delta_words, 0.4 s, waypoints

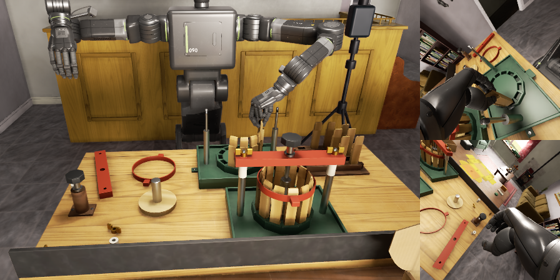R -437 297 1032, 0 100 0, 32 0 -95, 30, tips 15 24 124, 21 69 125, 4 69 125, -12 70 122, -28 72 109. L 182 488 1063, -1 100 0, 100 1 7, 4, tips 15 -36 124, 23 -55 126, 6 -54 126, -10 -43 56, -22 -42 51. Base. Camera 674, 0 46 89, 100 0 0

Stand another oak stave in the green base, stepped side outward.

R right 0 tipaway 0 open 1t500500500i500499500l500500500 L down 2 away 2 cw 3 close 4t502485495i498507497m500507496r500500499l500500501 B500500500
